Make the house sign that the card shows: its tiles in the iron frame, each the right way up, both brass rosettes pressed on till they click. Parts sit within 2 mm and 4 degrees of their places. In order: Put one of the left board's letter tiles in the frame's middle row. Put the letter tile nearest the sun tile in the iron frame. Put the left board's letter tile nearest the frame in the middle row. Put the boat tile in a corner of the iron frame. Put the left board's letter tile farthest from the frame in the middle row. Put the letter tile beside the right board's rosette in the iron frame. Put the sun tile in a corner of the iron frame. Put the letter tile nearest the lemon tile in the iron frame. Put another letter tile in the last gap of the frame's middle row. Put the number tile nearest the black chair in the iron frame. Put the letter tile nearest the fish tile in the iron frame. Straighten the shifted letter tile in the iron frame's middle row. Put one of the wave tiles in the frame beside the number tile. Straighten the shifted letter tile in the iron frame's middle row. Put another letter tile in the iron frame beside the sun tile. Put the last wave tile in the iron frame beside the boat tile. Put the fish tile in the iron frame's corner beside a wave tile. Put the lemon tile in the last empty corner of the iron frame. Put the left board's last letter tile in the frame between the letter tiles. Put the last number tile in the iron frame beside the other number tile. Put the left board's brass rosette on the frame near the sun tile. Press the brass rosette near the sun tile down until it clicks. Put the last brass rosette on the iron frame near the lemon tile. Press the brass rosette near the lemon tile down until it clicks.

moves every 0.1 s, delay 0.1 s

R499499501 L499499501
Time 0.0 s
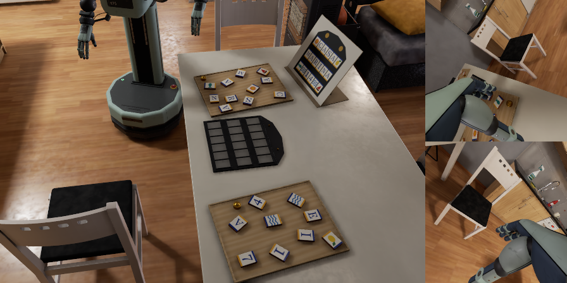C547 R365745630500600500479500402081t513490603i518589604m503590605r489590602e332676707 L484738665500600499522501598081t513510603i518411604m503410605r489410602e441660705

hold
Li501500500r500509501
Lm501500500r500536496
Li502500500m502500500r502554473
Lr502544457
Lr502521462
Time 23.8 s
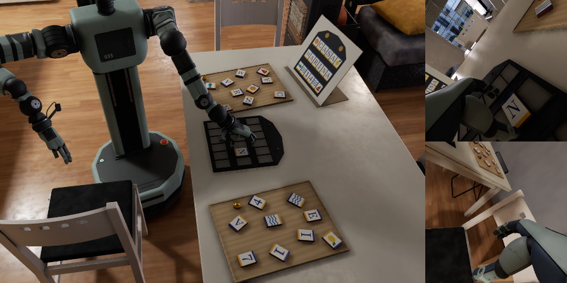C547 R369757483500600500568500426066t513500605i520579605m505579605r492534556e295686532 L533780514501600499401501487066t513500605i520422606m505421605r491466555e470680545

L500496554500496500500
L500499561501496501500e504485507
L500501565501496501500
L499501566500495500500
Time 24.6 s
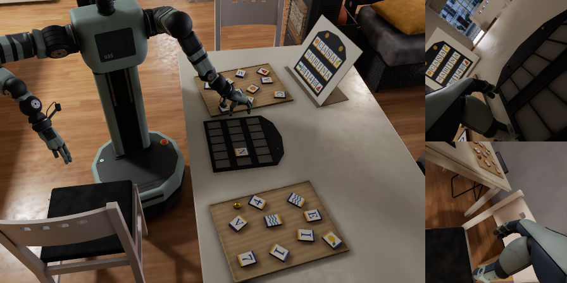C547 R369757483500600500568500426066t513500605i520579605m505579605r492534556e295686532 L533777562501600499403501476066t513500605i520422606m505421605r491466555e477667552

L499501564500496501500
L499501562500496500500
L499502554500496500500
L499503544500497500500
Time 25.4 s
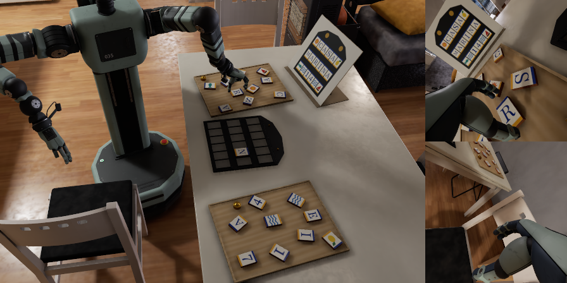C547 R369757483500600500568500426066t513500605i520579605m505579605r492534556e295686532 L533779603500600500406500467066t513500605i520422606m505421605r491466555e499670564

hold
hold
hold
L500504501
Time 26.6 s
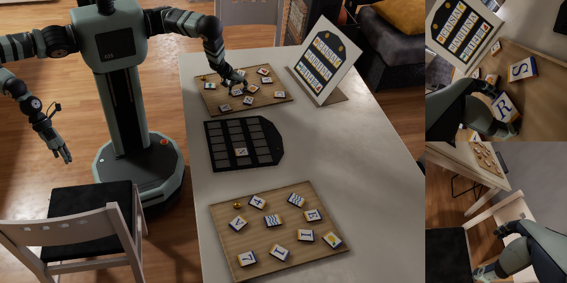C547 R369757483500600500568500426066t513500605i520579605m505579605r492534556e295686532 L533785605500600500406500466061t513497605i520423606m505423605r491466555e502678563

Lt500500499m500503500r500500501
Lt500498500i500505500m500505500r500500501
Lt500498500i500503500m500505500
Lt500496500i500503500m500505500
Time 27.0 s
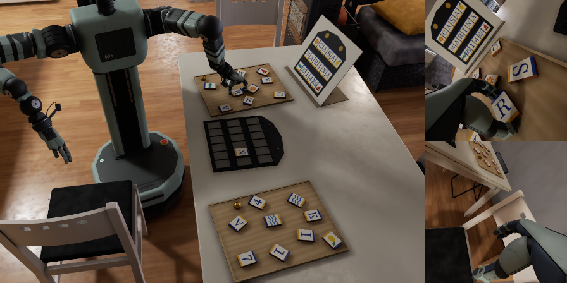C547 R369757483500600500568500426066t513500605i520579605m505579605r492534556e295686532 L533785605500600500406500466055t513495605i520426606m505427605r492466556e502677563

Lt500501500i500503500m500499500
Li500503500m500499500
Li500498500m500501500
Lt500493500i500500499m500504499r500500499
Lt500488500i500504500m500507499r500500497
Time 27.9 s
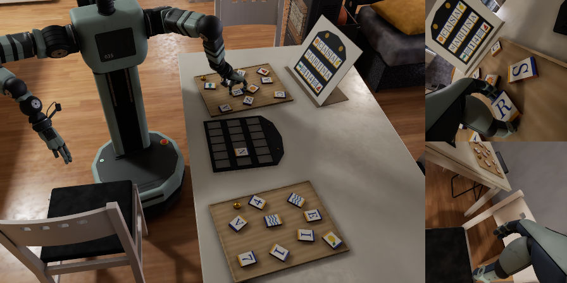C547 R369757483500600500568500426066t513500605i520579605m505579605r492534556e295686532 L533785605500600500406500466052t513493605i520428606m505429605r492466553e502677563

L499485494501501500500r500500498e487485495
L500486485r500500498
L499489475501502499500
L499492463501503499500r500500498
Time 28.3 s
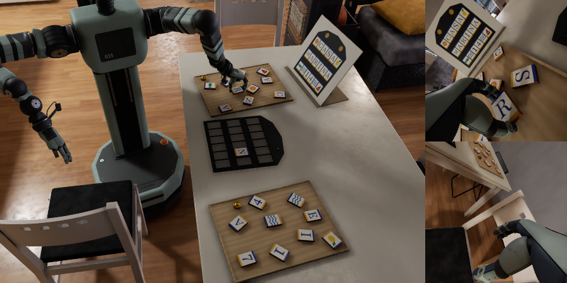C547 R369757483500600500568500426066t513500605i520579605m505579605r492534556e295686532 L533779602500600501406500466051t513493605i520429606m505429606r492466551e497671562

L499496453502504499500
L499498445502505499500
L498499444502505499500r500499499
L499499444502505499500
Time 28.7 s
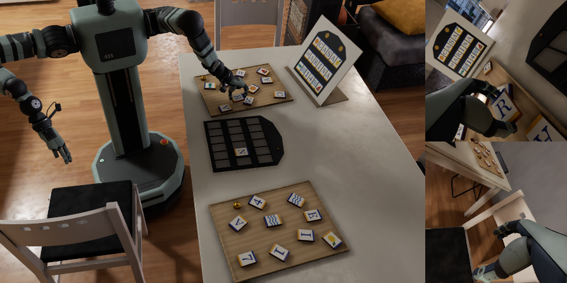C547 R369757483500600500568500426066t513500605i520579605m505579605r492534556e295686532 L532777583501600503404502472051t513493605i520429606m505429606r492466549e483668554

L499499444502505499500
L499499445502505499500r500499499
L499499444502505499500
L499501447502505499500
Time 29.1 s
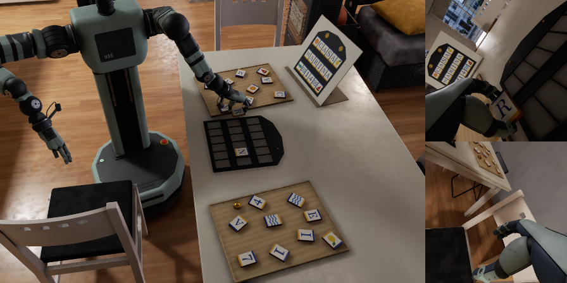C547 R369757483500600500568500426066t513500605i520579605m505579605r492534556e295686532 L531777559503600506402504479051t513493605i520429606m505429606r492465548e472669550

L499502455502504499500e496510495
L499504465501503499500e501511496
L500507474500502499500
L500507483500502500500
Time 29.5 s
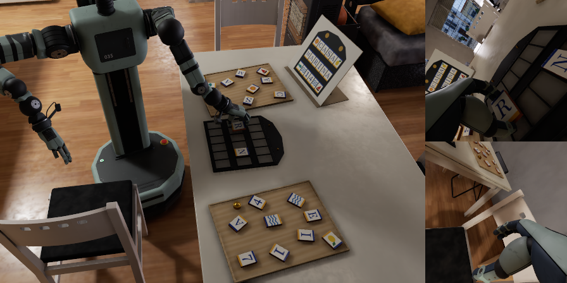C547 R369758482500600500568500426066t513500605i520579605m505579605r492534556e295686532 L530778539505599509401506485051t513493605i520429606m505429606r492464547e469672547

L500506490
L501504495500501500500
L500503500
hold
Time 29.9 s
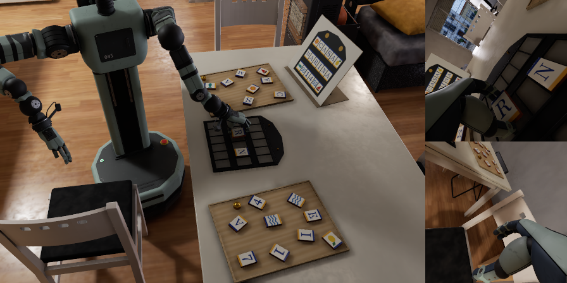C547 R369757483500600500568500426066t513500605i520579605m505579605r492534556e295686532 L530781534505599510401507487051t513493605i520429606m505429606r492464547e468676546

hold
hold
L501502500499500499500
L500505500498500499500
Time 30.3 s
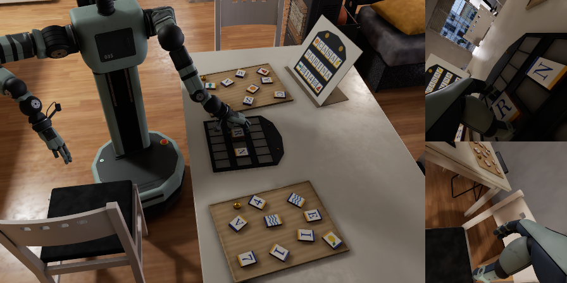C547 R369757483500600500568500426066t513500605i520579605m505579605r492534556e295686532 L530782534506599510401507487051t513493605i520429606m505429606r492464547e468676546

L500507501
L500506501
L500505501
L500504501
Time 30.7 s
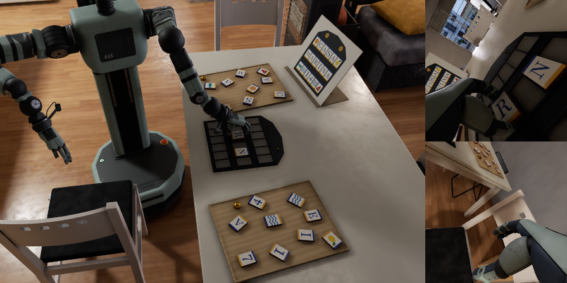C547 R369757483500600500568500426066t513500605i520579605m505579605r492534556e295686532 L530784533506599508401507487051t513493605i520429606m505429606r492464547e469678545

L500502500
L499501499
L499502500497501502500
L500502502494501504500t502486499
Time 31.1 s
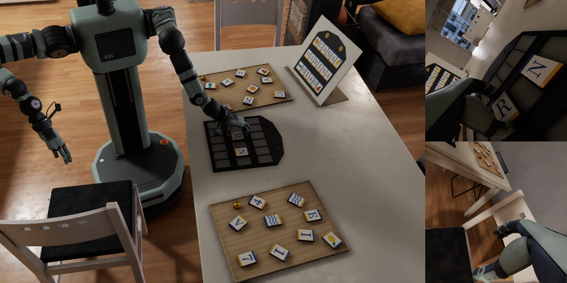C547 R369757483500600500568500426066t513500605i520579605m505579605r492534556e295686532 L529785533506599508401507487051t512493605i520429606m505429606r492464547e469680545

L501502502493500504500
L501502502494500503500t501489499i500504500m500506499
L501501501496500502500t500496500i500502500m500502500
Lt499500500i500499500m500499500
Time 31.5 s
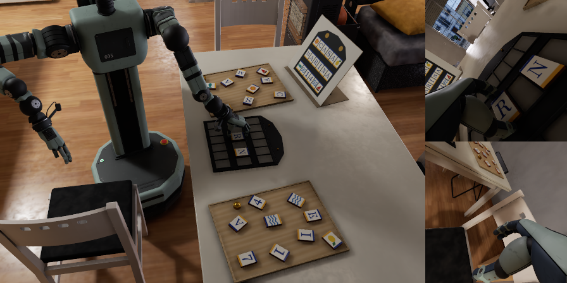C547 R369757483500600500568500426066t513500605i520579605m505579605r492534556e295686532 L529786533501600499401501487052t513493605i520429606m505429605r492464547e472677547

hold
Lt500501500i500499500m500499500
Li500499500m500499500
Lt501503500i500497500m500497500
Li500497500m500496500
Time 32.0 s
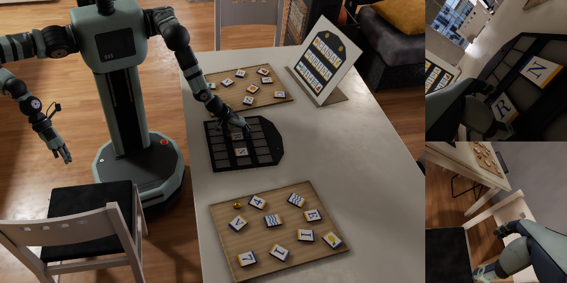C547 R369757483500600500568500426066t513500605i520579605m505579605r492534556e295686532 L529786533501600498401500487056t512495605i520427606m505427605r492464547e473677547

Lt500502500i500498500m500497500
Li500499500m500498500r500501503
L500499502t500502500i500498500m500497500r500501504
L501494502t500503500i500497500r500501505
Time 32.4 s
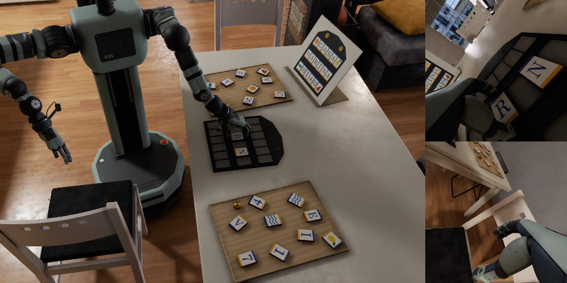C547 R369757483500600500568500426066t513500605i520579605m505579605r492534556e295686532 L529786533501600498401500487061t512497605i520424606m505423605r492465549e473677547

L501487502r500501505
L500483503500503500500
L499483505500508500500i500499500r500500503
L498486509500515500500
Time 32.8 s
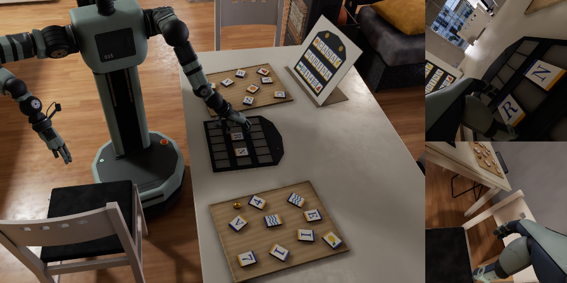C547 R369757483500600500568500426066t513500605i520579605m505579605r492534556e295686532 L529781533501600498400501490066t512500605i520422606m505421605r492466554e472673548

L497490513500522501500
L497495517501530501500
L496499520501536501500
L495501521500538501500e525493513
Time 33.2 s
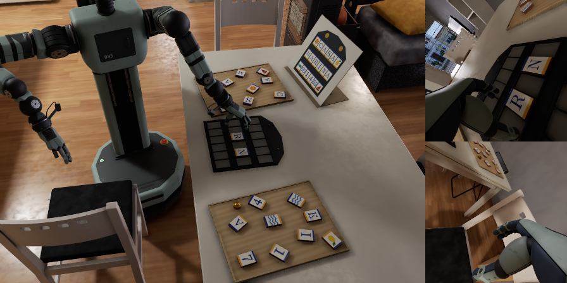C547 R369757483500600500568500426066t513500605i520579605m505579605r492534556e295686532 L528777539500600499403500526067t512500605i520421606m505421605r492466556e473667551

L495501521500538501500
L495501520500537501500
L495501519500536501500
L494500520500538501500
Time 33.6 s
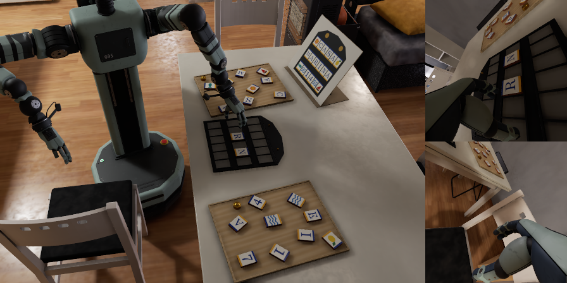C547 R369757483500600500568500426066t513500605i520579605m505579605r492534556e295686532 L526778547499600499430500572067t512500605i520421606m505421605r492466556e487664558

L494500520500540501500
L494500521500541501500
L494500522500541501500
L494500522499541501500
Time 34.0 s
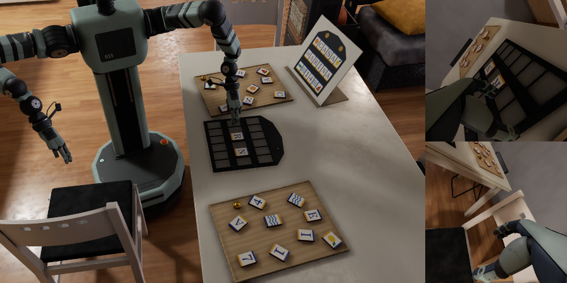C547 R369757483500600500568500426066t513500605i520579605m505579605r492534556e295686532 L524777555499600500479499598067t512500605i520421606m505421605r492466556e504667571

L494500522499542501500
L494500522500541500500
L494500522500541500500e509509507
L494500522500541500500e507508506
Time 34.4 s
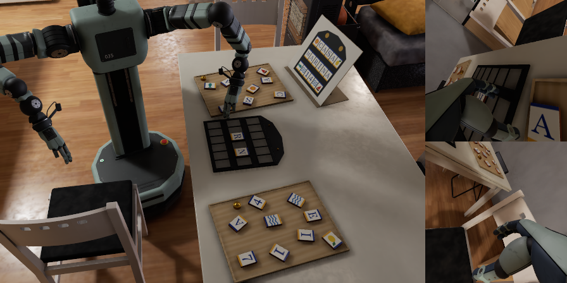C547 R369757483500600500568500426066t513500605i520579605m505579605r492534556e295686532 L522777564500600500538500593067t512500605i520421606m505421605r492466556e511672577

L495499522500540500500e506505507
L495500520500537500500e503505502
L496500517500533501500
L496502514501526501500
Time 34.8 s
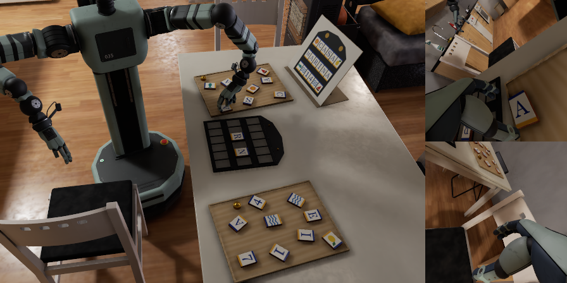C547 R369757483500600500568500426066t513500605i520579605m505579605r492534556e295686532 L520778573500600499582500558067t512500605i520421606m505421605r492466556e514674580

L497503511501519500500
L498503508500513500500
L499502505500508500500
L499501503500504500500e500500500
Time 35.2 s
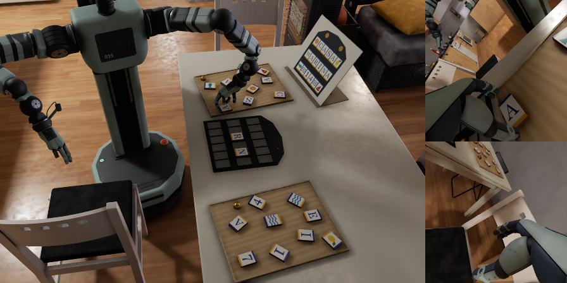C547 R369757483500600500568500426066t513500605i520579605m505579605r492534556e295686532 L519779577500600500594500534067t512500605i520421606m505421605r492466556e513678576

Le501499502
L499500501
hold
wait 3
L499499500
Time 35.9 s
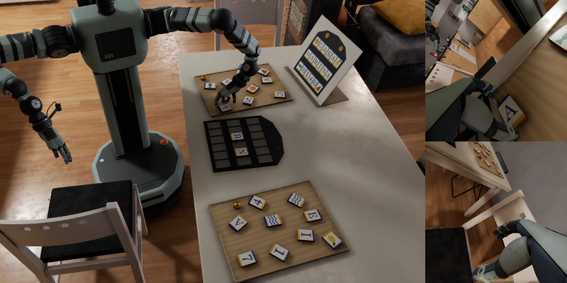C547 R369757483500600500568500426066t513500605i520579605m505579605r492534556e295686532 L518779577500600500595500532067t512500605i520421606m505421605r492466556e513678576

hold
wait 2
L499505500500499500500
L499510500500498500500
L499512500
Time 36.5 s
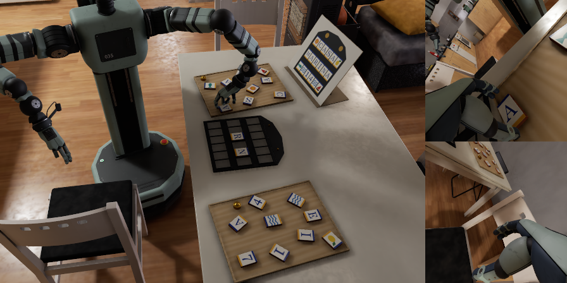C547 R369757483500600500568500426066t513500605i520579605m505579605r492534556e295686532 L518781577500600500594500533067t512500605i520421606m505421605r492466556e513678576

L500511500t500499500m500502500
L499508501i500499500m500501500
L499504501t500495501i500501500m500503500r500500499
L499502501t501500500i500500499m500501500r500501500
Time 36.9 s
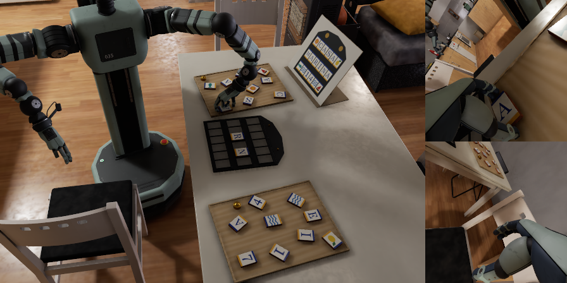C547 R369757483500600500568500426066t513500605i520579605m505579605r492534556e295686532 L518785576500600500594500534065t512500605i520421606m505422605r492466556e514682576

Lt500497500i500503500m500504500
Lt500495499i500506500m500505500
Lt500492500
Lt500497500i500504500m500505500
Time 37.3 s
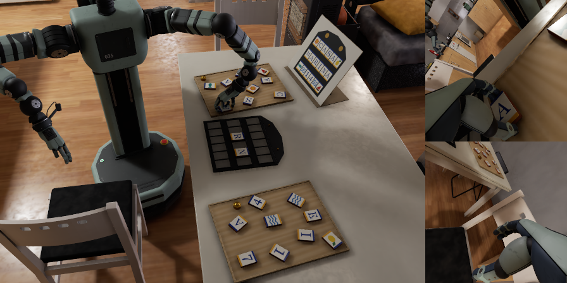C547 R369757483500600500568500426066t513500605i520579605m505579605r492534556e295686532 L518785577500600500594500534056t513495605i520425606m505427605r492467556e514682576

Lt500502500i500504500m501500500
Lt500501500i500499500
Lt500493500i500501500m500502500r500499499
Lt500487499i500504500m500506499r500500498
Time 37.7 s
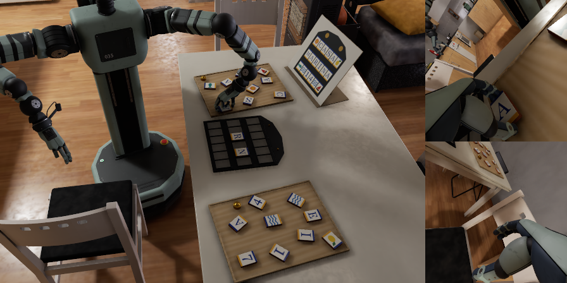C547 R369757483500600500568500426066t513500605i520579605m505579605r492534556e295686532 L518785577500600500594500534055t513495605i520427606m506427606r492467556e514682576

L500498500t501485499i499507500m500508499r500500497
L500493500
L500488500500499500500t501486499i499508500m500510499r500500498
L500485498500497500500r500500498
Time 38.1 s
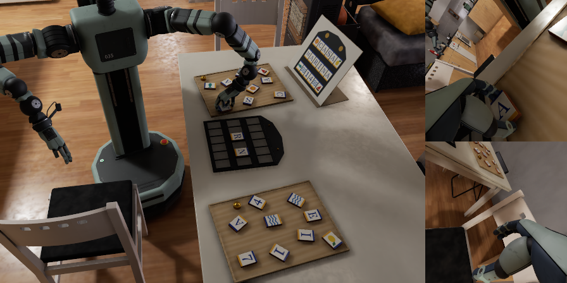C547 R369757483500600500568500426066t513500605i520579605m505579605r492534556e295686532 L518784576500600500594500534051t513492605i520428606m506428605r492467553e514681576

L501485495500493500500r500500498
L502488488499486500500m499508498r500500498
L504491482499478500500
L505495474499470499500t500485498r500500498
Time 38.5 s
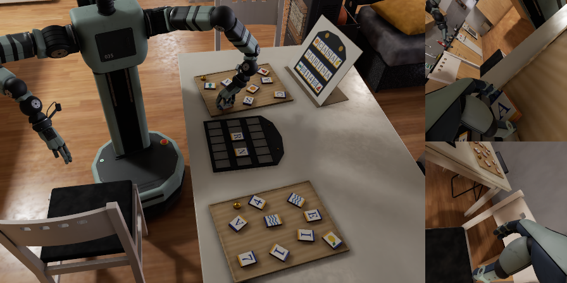C547 R369757483500600500568500426066t513500605i520579605m505579605r492534556e295686532 L519778572500600499588501548051t513493605i520429606m505429605r492466550e513676578

L506498467498463499500
L507499464498460499500
L508499465498460499500r500499499
L507499465498460499500
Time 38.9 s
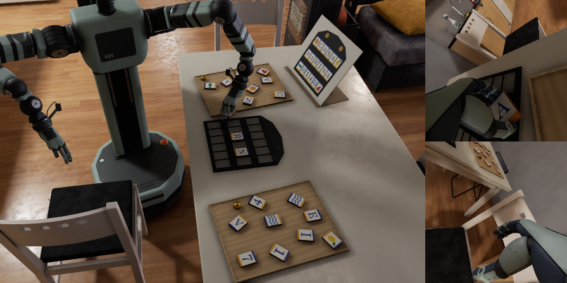C547 R369757483500600500568500426066t513500605i520579605m505579605r492534556e295686532 L522777559501600498551501586051t513493604i519429606m505429605r492466549e513671581

L507499464498459499500
L508499464499459498500
L508499464499460498500t500485499r499499499
L508499465499460497500
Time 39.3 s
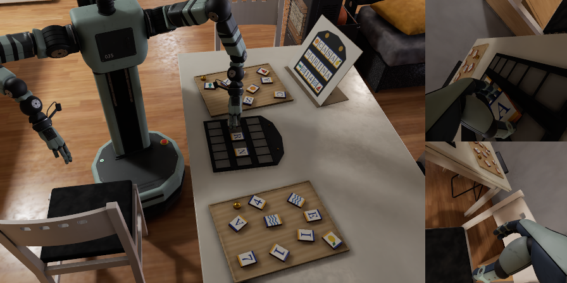C547 R369757483500600500568500426066t513500605i520579605m505579605r492534556e295686532 L525777543503600498495503600051t513493604i519429606m505429605r492465548e509667578

L508499464500459497500
L508498464500459497500
L508498464500460497500
L509498463500459497500
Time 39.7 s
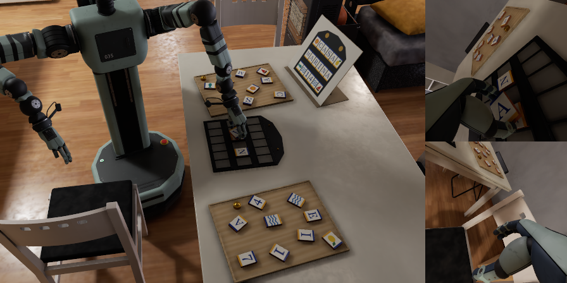C547 R369757483500600500568500426066t513500605i520579605m505579605r492534556e295686532 L528777528506600500441504581051t512493604i519429606m505429605r491465547e496664565

L509497463500458497500
L509498464500458497500
L509499465501459497500
L507501469501464498500
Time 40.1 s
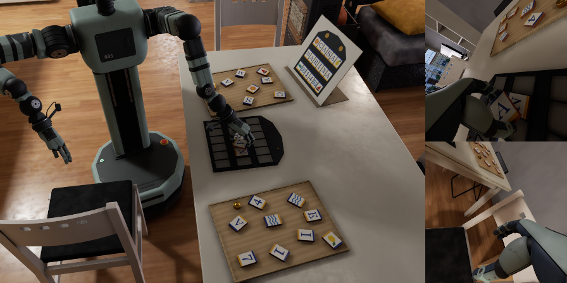C547 R369757483500600500568500426066t513500605i520579605m505579605r492534556e295686532 L532777513508600505406506534051t512493604i519429606m505429605r491465547e483671553

L505502473500469499500
L503505481500477499500
L502507487500484500500
L501507492500490500500
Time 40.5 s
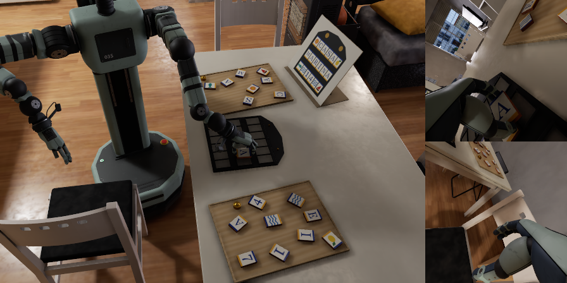C547 R369758482500600500568500426066t513500605i520579605m505579605r492534556e295686532 L534779502506599509400507494051t512493604i519429606m505429605r491465547e477688545

L501505496500495499500
L500503499500498499500
Lt499485498m501508499r500499500
L501500502
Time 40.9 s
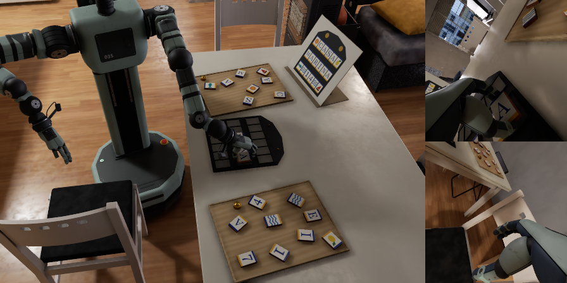C547 R369757483500600500568500426066t513500605i520579605m505579605r492534556e295686532 L534781500506599510401507487051t512493604i519429606m505429605r491465547e475698544

L501500502
hold
hold
Lt502485499
hold
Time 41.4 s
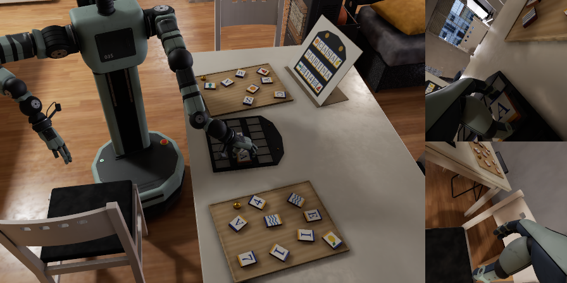C547 R369757483500600500568500426066t513500605i520579605m505579605r492534556e295686532 L534782500506599510401507487051t511493604i520429606m506429605r491464547e475699544

hold
L501499503
hold
hold
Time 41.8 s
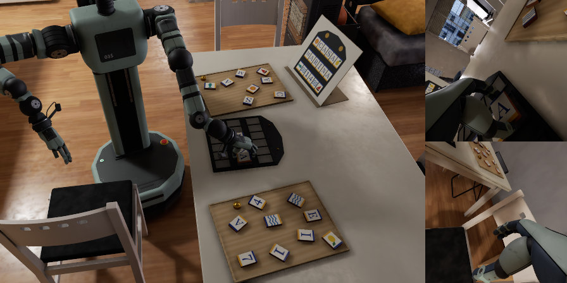C547 R369757483500600500568500426066t513500605i520579605m505579605r492534556e295686532 L534782500506599510401507487051t512493604i520429606m506429605r491464547e475699544

hold
L501502501498499500500
L502505501496499499500
L502507502
L501507502
